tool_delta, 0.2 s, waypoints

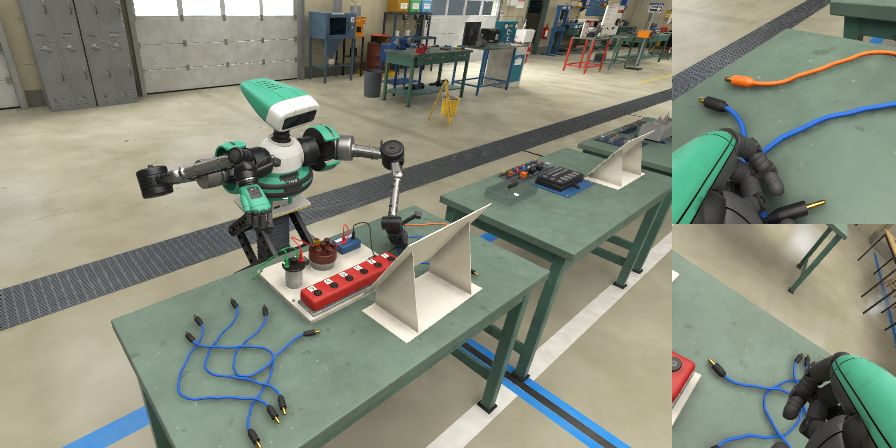R -192 627 1085, -1 100 1, 52 2 -85, 10, tips 17 29 106, 18 64 108, 7 44 74, -10 40 66, -22 39 59. L 326 908 1476, 46 89 3, 8 -1 -100, 11, tips 17 -29 106, 17 -65 108, 6 -44 74, -10 -40 66, -21 -39 60. Base. Camera 917, 2 48 88, 100 -4 0

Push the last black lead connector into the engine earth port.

R499500500500499500499t500501501i499501499m500500499r500500500l500500500 L495500509499503502499t500500500i499500499m500500500r501500500l500500499 B500500499
